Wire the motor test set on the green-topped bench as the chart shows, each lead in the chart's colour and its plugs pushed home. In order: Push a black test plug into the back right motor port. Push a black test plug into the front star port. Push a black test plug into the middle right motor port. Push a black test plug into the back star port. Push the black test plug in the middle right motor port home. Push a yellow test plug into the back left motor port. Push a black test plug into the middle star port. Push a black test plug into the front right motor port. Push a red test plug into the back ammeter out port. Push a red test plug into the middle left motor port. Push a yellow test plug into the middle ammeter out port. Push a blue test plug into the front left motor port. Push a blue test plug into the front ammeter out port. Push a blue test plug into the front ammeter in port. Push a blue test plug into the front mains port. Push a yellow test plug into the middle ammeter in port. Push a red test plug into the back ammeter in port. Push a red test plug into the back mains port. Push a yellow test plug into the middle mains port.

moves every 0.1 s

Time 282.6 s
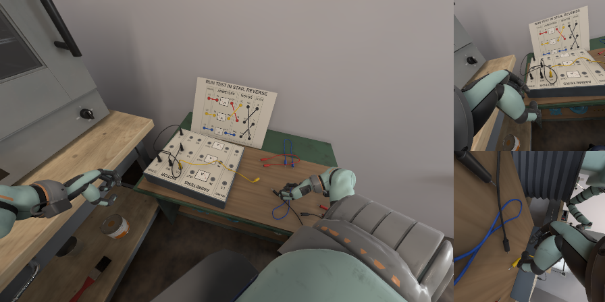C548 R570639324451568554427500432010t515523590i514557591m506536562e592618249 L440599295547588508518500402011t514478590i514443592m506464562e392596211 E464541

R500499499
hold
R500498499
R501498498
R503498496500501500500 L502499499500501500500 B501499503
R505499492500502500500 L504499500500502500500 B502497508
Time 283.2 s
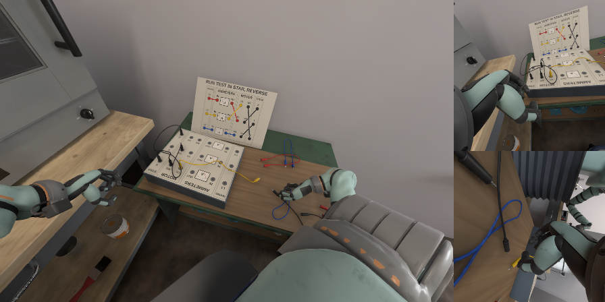C548 R571639324451568554426501432010t515523590i514557591m506536562e592618248 L441599295547588508517500401011t514478590i514443592m506464562e393596211 E464541

R507499489500503500500 L506499501500502500500 B503496513
R510499487500503500500 L507498501500503500500 B504495516
R511499484500503500500 L508498501500504500500 B505494518
R511499483500504500500e496498483 L508499501500504500500 B505493519
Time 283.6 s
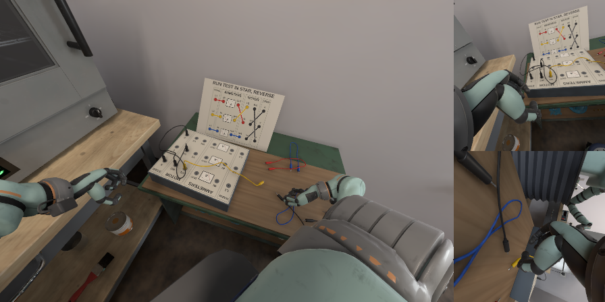C548 R575639318453568556423501436010t515523590i514557591m506536562e592617242 L444599296547588506512500401011t514478590i514443592m506464562e393596213 E464541

R511499483500504500500e495498484 L508499500500504500500 B505493519
R510499484500503500500e497497485 L509498500501503500500 B505494518
R508498485500503500500 L507498500501503500500 B505495516
R506498488 L505498499500503500500 B503496513
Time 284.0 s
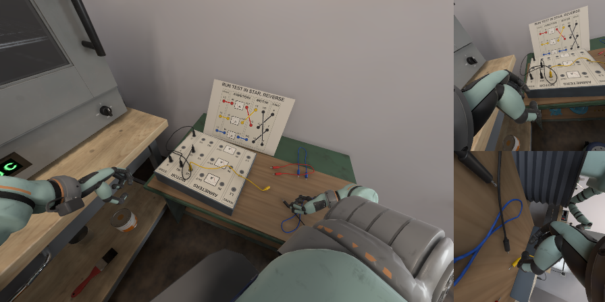C548 R579639311457568559420501440010t515523590i514557591m506536562e590615234 L447599296547588503507500400011t514478590i514443592m506464562e394596215 E464541

R504499492500501500500 L503498499 B502497509
R502499495 L502498498
hold
R500498499
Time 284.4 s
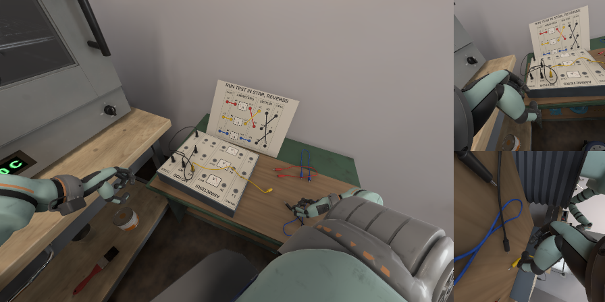C548 R580639309457568559419501441010t515523590i514557591m506536562e590615232 L448599296547588503506500400011t514478590i514443592m506464562e394596216 E464541

hold
hold
hold
E490504
E471512
